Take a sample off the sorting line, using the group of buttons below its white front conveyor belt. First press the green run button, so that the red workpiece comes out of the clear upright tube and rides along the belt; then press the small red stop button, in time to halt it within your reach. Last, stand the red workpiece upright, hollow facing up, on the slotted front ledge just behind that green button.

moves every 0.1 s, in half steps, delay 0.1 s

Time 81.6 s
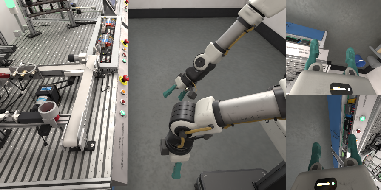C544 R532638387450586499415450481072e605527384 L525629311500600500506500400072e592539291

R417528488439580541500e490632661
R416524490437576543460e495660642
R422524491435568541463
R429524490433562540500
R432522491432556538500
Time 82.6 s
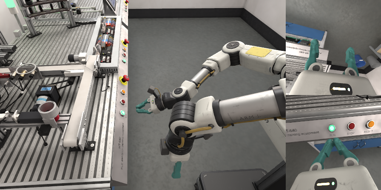C544 R494652382409542502495484599000e603603423 L525629311500600500506500400072e592539291

R482506497475512515500
R496500497491504506500
hold
hold
hold
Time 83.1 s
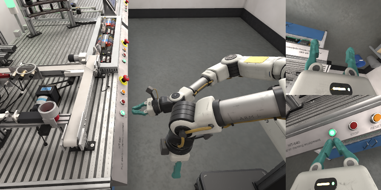C544 R491654381406535503504500600000e605616419 L525629311500600500506500400072e592539291

hold
hold
R503496496
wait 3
R486494499
R467492500
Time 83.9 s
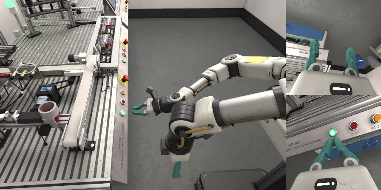C544 R491653381406535503504500600000e605617419 L525629311500600500506500400072e592539291

R460496496
R462500495
R470504496
R478508496
R484510497
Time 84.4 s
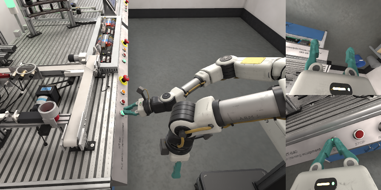C544 R480654381406535504504500600000e596616414 L525629311500600500506500400072e592539291

R490508498
R494504497
hold
hold
hold
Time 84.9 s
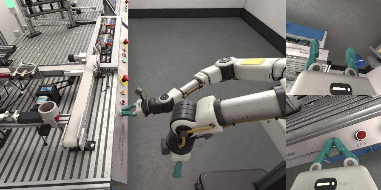C544 R479655381406534503504500600000e595616413 L526629311500600500506500400072e592540292

R507492503
R520480512
R523474527500500500500
R521476541
R513482549
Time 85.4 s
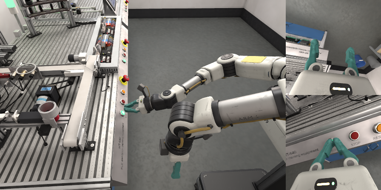C544 R482652385406535503504500600000e599614416 L525629311500600500506500400072e592539291

R504490554
R495500548
R491506539
R489508526
R491508513
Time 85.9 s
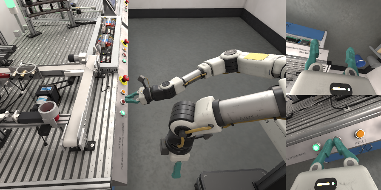C544 R482652398406535503503501600000e602611420 L525629311500600500506500400072e592539291

hold
R500498498
hold
hold
hold
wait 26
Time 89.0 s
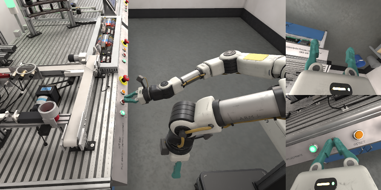C544 R480653398406535503504501600000e601612419 L525629311500600500506500400072e592539291

hold
hold
hold
hold
hold
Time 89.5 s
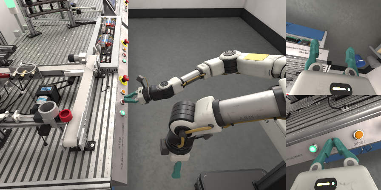C544 R480653398406535503504501600000e601612419 L525629311500600500506500400072e592539291

hold
hold
hold
hold
hold
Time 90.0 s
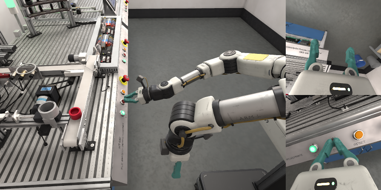C544 R480653398406535503504501600000e601612419 L525629311500600500506500400072e592539291

hold
hold
hold
R494506499
R486512497
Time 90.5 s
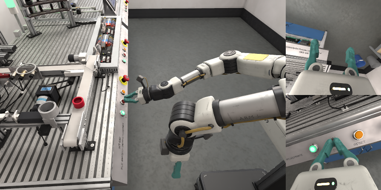C544 R480653398406535503504501600000e601612419 L525629311500600500506500400072e592539291

R488510498
R494506499
hold
hold
hold
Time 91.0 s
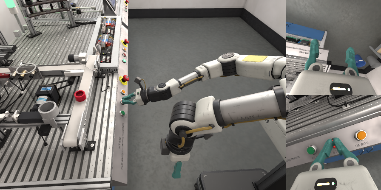C544 R478655398406534503503501600000e599613417 L526629311500600500506500400072e592539291

R510480492
R518456481500500500540
R515436466502498502540
R504428456501498504540
R494422448501498504540
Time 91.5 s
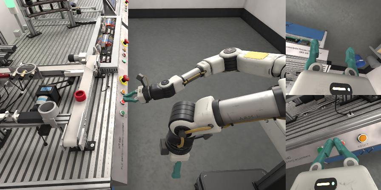C544 R480646393406534502503500600000e600609420 L525629311500600500506500400072e592539291

R485422442499498504540
R477424439499498504540
R473426440501498504524
R465428440501500504500
R458432443501500504500
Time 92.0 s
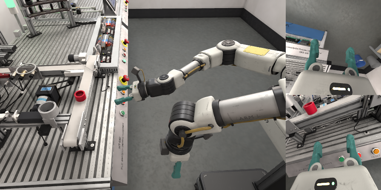C544 R474626378405530501501500600064e592599418 L525629311500600500506500400072e592539291

R449436445501498504500
R442444452499498504500
R442460464499498504500
R445474477
R459484490501500504500
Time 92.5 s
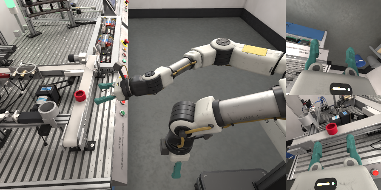C544 R458612366404527500500500600064e577590403 L525629311500600500506500400072e592539291

R476494495
R490498500
hold
hold
hold
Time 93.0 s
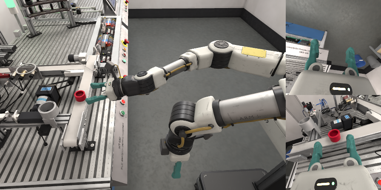C544 R454611365403526500500500600064e575590399 L525629311500600500506500400072e592539291

hold
R486502499
R467506500
R455512500
R455512500
R465508499
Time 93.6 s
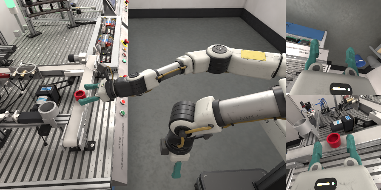C544 R446614366404526500500500600064e571591392 L525629311500600500506500400072e592539291

R482502499
R494498499
hold
hold
R502496498500500500460
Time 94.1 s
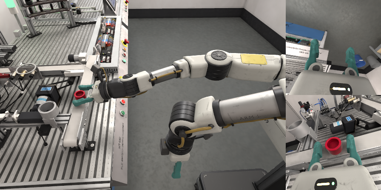C544 R442615366403526500500500600064e568591383 L525629311500600500506500400072e592539291

R502496498500500500460
R504498499500500500460
R504498499500500500460
R504498499500500500463
hold
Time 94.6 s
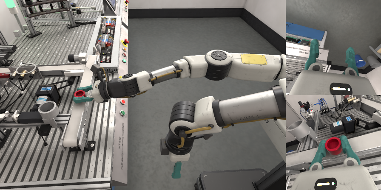C544 R442615366404526500500500600034e568591383 L525629311500600500506500400072e592539291

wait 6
R505498497
hold
hold
R504498499
hold
R506496499
R512484502
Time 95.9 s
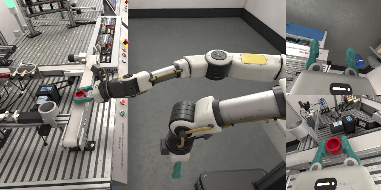C544 R442615366404526500500500600034e568591383 L525629311500600500506500400072e592539291

R519472508
R535470519
R551478532
R560500540
R558524540
